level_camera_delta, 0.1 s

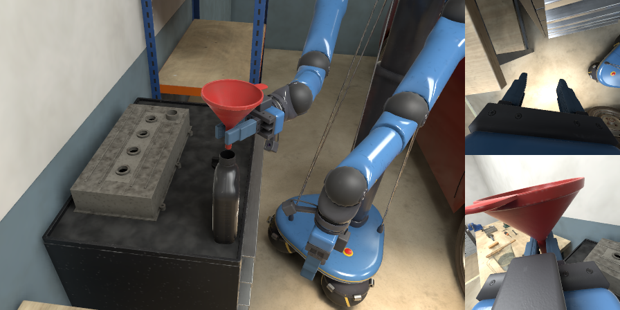R 1 395 580, -72 -1 -69, -69 0 72, 18. L 202 668 482, -11 99 -5, 47 10 88, 58. Camera 675, 2 61 79, 100 -3 0

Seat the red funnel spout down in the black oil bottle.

R500503500500500500484 L500500500
